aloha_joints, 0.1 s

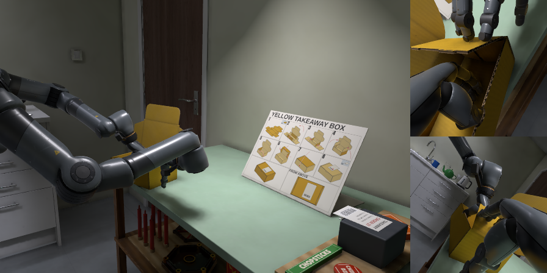R joints 28 37 -12 78 114 -86 -78, 558 -149 877, -4 61 -79, -4 79 61, 96, tips 17 -13 122, 29 108 123, 6 113 123, -18 107 121. L joints 67 40 -83 102 51 -61 62, 548 -17 823, -21 8 -98, -89 40 22, 25, tips 17 -28 123, 26 -71 124, 6 -67 124, -15 -69 121. Torso joints 632. Base. Camera 53 -1101 1261, 59 78 -23, 80 -60 2
[1.165, 0.694, -1.455, 1.777, 0.886, -1.066, 1.075, 0.26, 0.017, -0.028, 0.123, 0.026, -0.071, 0.124, 0.006, -0.067, 0.124, -0.015, -0.069, 0.121, 0.496, 0.643, -0.210, 1.357, 1.997, -1.493, -1.361, 1.00, 0.017, -0.013, 0.122, 0.029, 0.108, 0.123, 0.006, 0.113, 0.123, -0.018, 0.107, 0.121, 0.632, 0.000, 0.000, 0.000]

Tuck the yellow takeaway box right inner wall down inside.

[1.157, 0.679, -1.469, 1.760, 0.909, -1.068, 1.058, 0.19, 0.017, -0.033, 0.122, 0.026, -0.067, 0.124, 0.006, -0.067, 0.124, -0.015, -0.069, 0.121, 0.496, 0.642, -0.212, 1.356, 1.993, -1.490, -1.362, 1.00, 0.017, -0.013, 0.121, 0.029, 0.111, 0.121, 0.006, 0.106, 0.125, -0.018, 0.107, 0.121, 0.631, 0.000, 0.000, 0.000]
